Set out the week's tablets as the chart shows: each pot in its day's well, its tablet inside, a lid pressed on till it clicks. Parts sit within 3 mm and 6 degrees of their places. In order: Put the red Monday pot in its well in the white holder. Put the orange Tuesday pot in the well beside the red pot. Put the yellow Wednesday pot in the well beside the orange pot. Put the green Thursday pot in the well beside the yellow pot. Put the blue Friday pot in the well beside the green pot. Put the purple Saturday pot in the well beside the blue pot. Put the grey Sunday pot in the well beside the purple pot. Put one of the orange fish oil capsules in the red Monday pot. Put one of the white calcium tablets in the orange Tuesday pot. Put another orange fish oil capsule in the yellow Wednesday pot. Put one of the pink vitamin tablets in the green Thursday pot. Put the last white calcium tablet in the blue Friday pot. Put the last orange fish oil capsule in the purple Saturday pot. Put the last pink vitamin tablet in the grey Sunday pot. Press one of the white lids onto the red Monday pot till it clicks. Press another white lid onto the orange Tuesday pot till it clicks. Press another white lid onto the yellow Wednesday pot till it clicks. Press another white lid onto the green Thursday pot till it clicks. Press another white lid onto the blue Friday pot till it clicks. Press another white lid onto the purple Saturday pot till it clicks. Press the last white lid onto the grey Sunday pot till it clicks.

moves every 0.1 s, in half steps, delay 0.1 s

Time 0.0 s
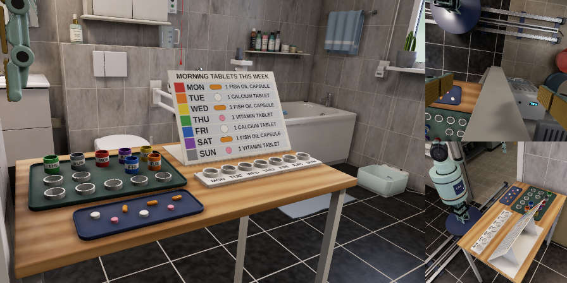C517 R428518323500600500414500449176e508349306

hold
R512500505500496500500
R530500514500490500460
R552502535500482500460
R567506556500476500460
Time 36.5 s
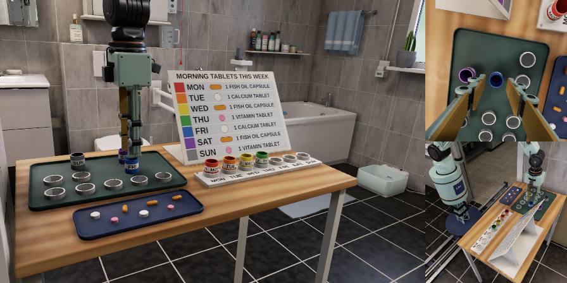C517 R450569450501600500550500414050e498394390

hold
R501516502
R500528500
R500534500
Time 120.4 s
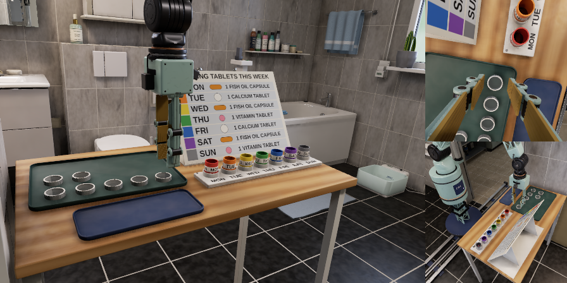C517 R474573441502600500550499414055e507388391

R497516500
hold
hold
R503500500
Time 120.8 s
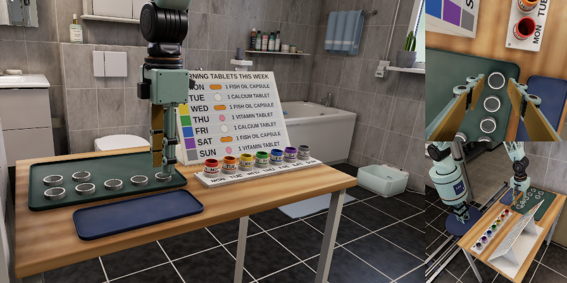C517 R473576441500600500550500414055e507389393

hold
hold
R500510500
R500520500
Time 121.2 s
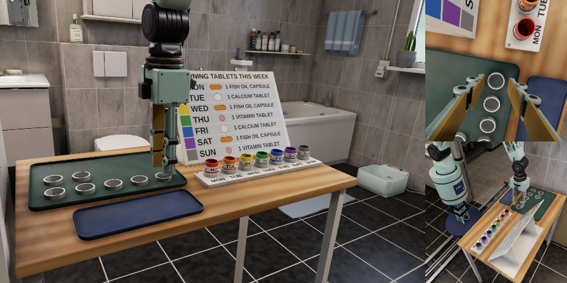C517 R473576441500600500551500414055e507390393

R498524501
R500520500
R500514500
R500510500
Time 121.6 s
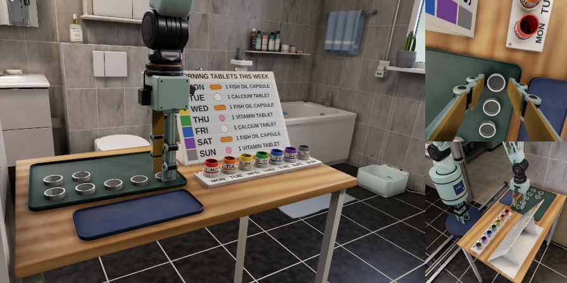C517 R473581441500600500551500414055e506393395

hold
R500502500
R500502500500500500460
R500502500500500500460
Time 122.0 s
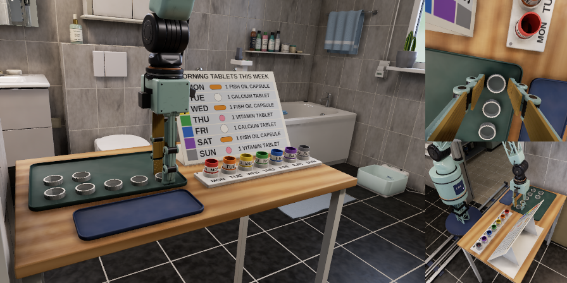C517 R473582441500600500551500414055e506393395

R500500500500500500460
R500498500500500500460
R500500500500500500490
R500500500500500500490
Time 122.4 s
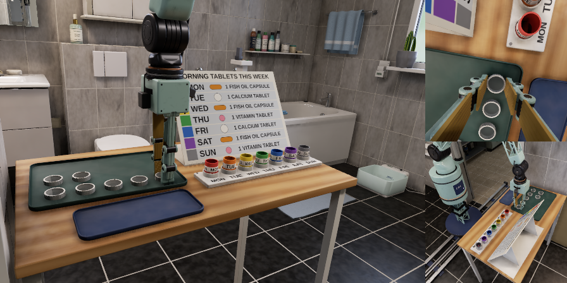C517 R473582441500600500551500414041e506393395

R500498500500500500490
R500482500
R503462500
R517438502
R534426506
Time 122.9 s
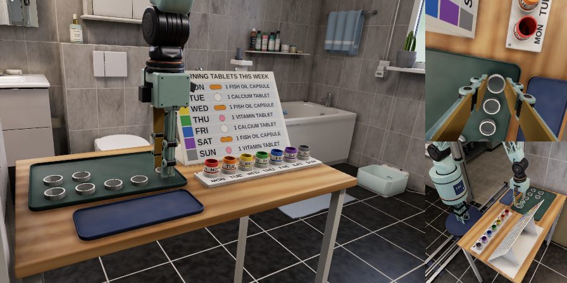C517 R474575441500600501551501414041e509388392

R560436513
R581456519
R593480522
R593496522
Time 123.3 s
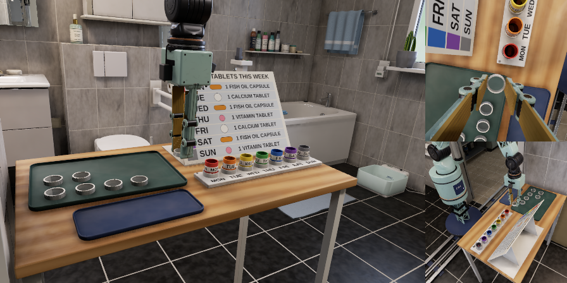C517 R490565444499600500551501414041e522379391

R581508519
R564516515
R540518508
R519518505
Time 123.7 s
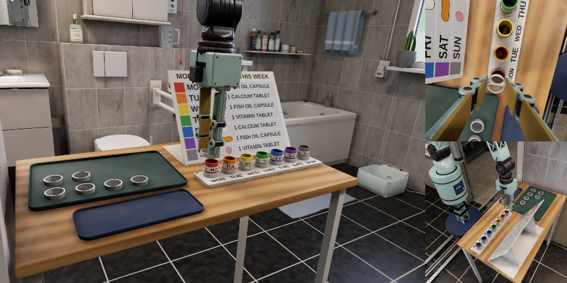C517 R504567448499600499551500414041e530380395

R506512501
hold
hold
hold
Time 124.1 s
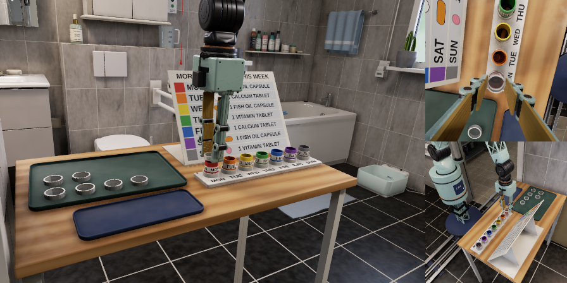C517 R504568448500600500551500414041e529380396

R500506500
R500510500
R501514502
R500514500
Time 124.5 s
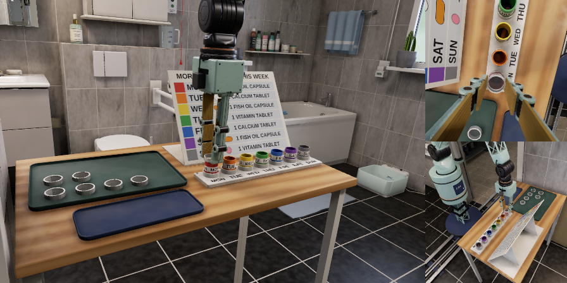C517 R505570448500600500551500414041e529382397

R500518500
R500520500
R500520500
R500524500
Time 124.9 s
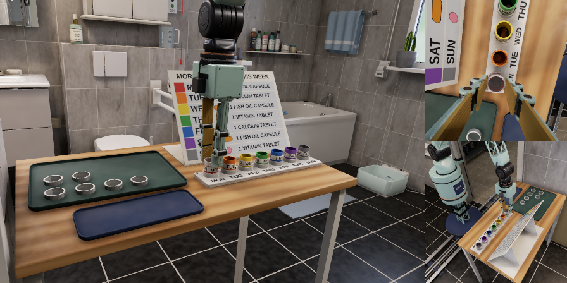C517 R505572448500600500551500414041e528383399

R500526500
hold
hold
hold
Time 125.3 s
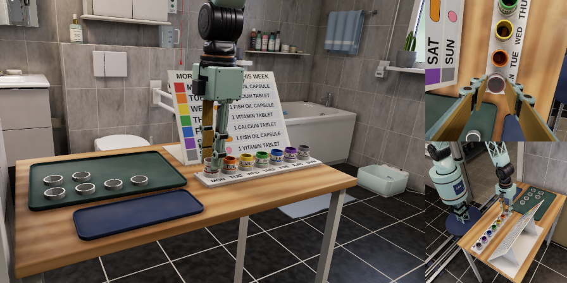C517 R505574448500600500551500414040e528384399

R500508500500500500511
R500502500500500500514
R500500500
hold
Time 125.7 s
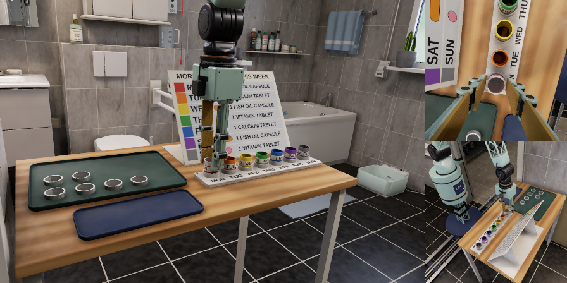C517 R505574448500600500551500414055e528384399

hold
hold
hold
R500480500
R493464498
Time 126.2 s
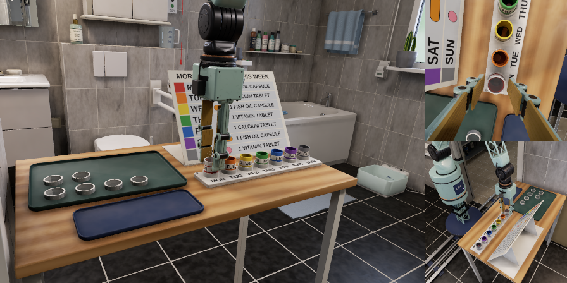C517 R504573448500600500551500414055e528383398

R464458488
R430468478
R405480469
R398490467
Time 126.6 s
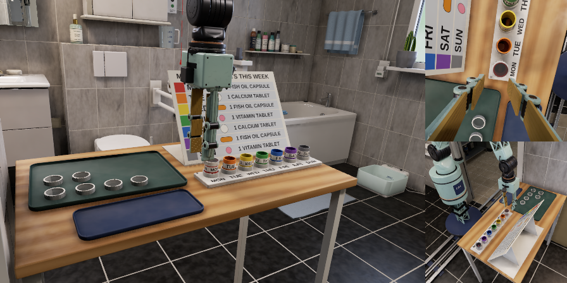C517 R492565444500600501551500414055e522379391

R398502467
R398506467
R401512468
R406526471
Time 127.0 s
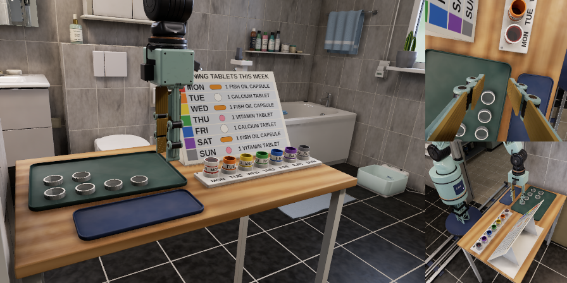C517 R471566437501600500551500414055e508382385

R430538478
R452546485
R475542492
R490532498
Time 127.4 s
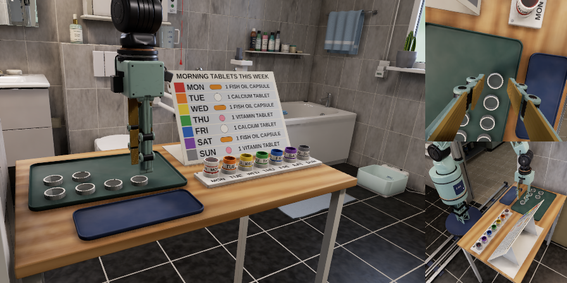C517 R459575433502600500551499414055e499390386

hold
R503504500
hold
hold
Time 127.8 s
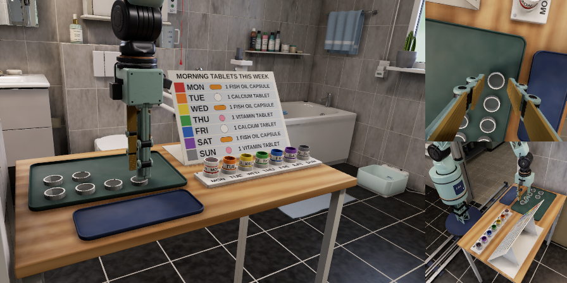C517 R459576433500600500551500414055e498390387

R500510500
R500520500
R500524500
R500520500
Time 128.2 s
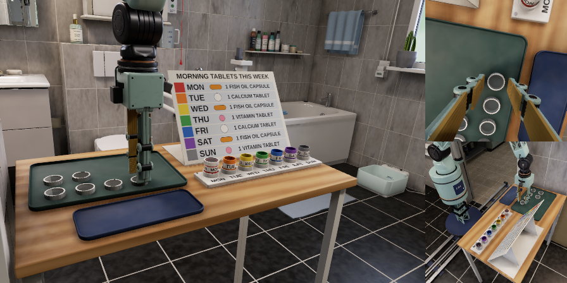C517 R459580433500600500551500414055e497393388

R500514500
R500512500
hold
R500502500
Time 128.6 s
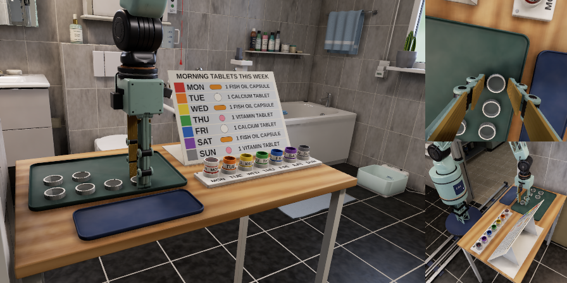C517 R459582433500600500551500414055e497394389

hold
R500500500500500500460
R500500500500500500460
R500500500500500500460
R500500500500500500460
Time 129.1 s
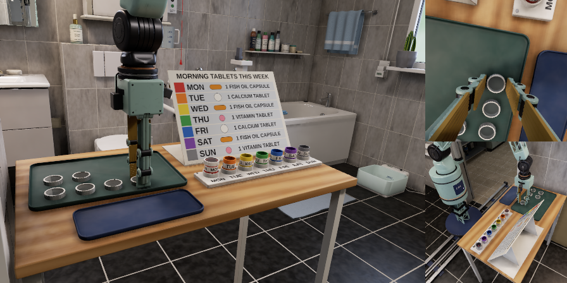C517 R459582433500600500551500414041e497394389

R500500500500500500490
R500500500500500500490
R500496500500500500490
R500480500
R507460502
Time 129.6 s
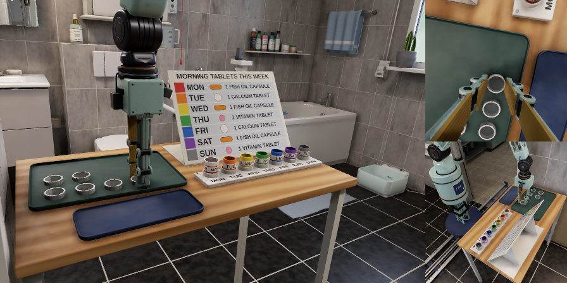C517 R459581433500600500551500414041e497393389

R526440510
R549432519
R575442529
R590460534
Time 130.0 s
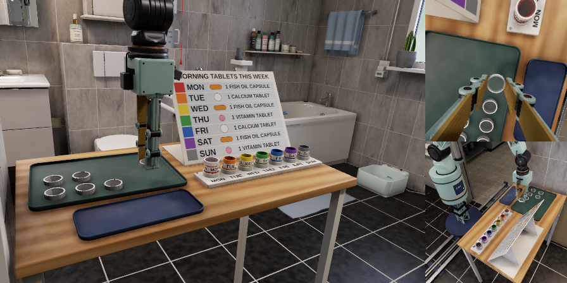C517 R469568437499600501551501414041e508383386

R601478538
R604488539
R603498540
R601502538
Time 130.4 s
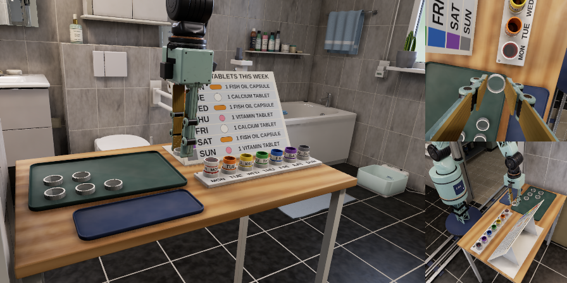C517 R490564445498600500551501414041e522379391

R601504538
R599506538
R586510533
R570512525
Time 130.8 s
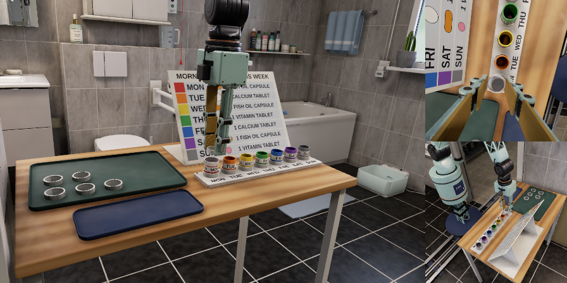C517 R511566453498600500551500414041e535379398

R544516516
R523516509
R507512502
hold
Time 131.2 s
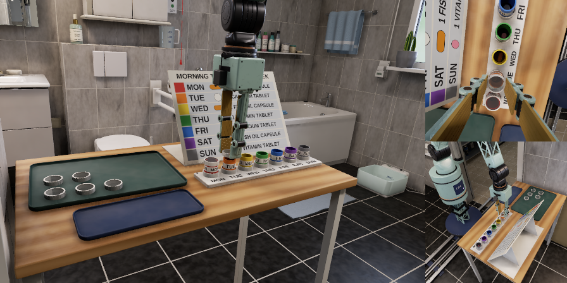C517 R517568455500600500551500414041e538381401

R500500500
hold
hold
R500506500
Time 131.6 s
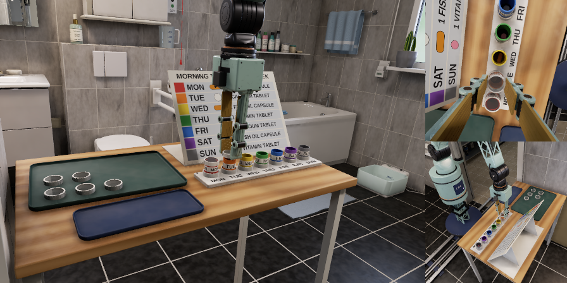C517 R517568455500600500551500414041e538381401

R500510500
R500514500
R500516500
R500518500
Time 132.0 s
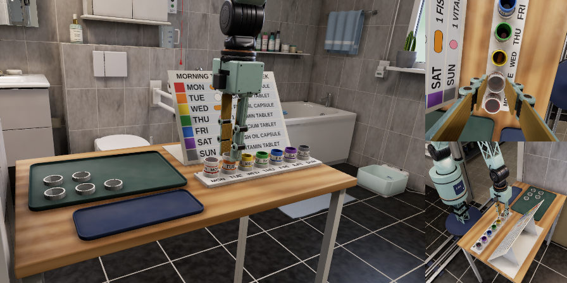C517 R517571455500600500551500414041e537383402

R500518500
R500520500
R500526500
R500526500
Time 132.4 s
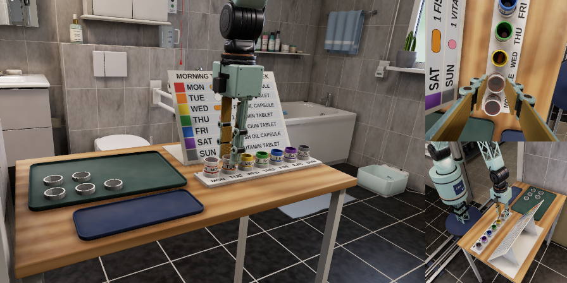C517 R517573455500600500551500414042e537384403

hold
hold
hold
hold
R500508500500500500511
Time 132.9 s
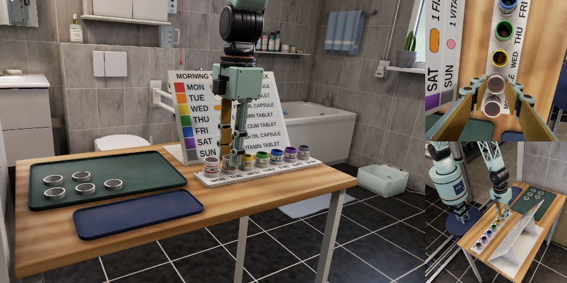C517 R517574455500600500551500414040e537385404

R500502500500500500514
R500500500
hold
hold
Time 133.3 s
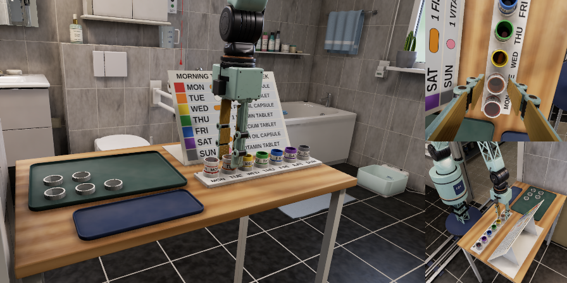C517 R517574455500600500551500414055e537385404

hold
hold
R499480498
R491460495
R458456483
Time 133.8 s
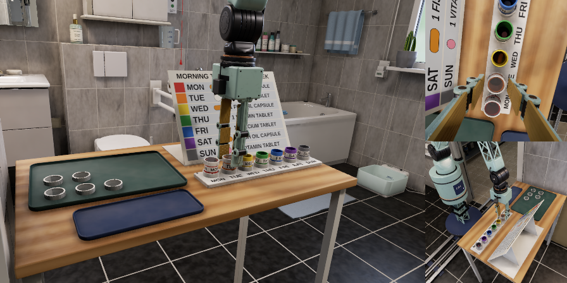C517 R517571455500600500551500414055e537382401

R422472468
R399486459
R395490457
R392496457
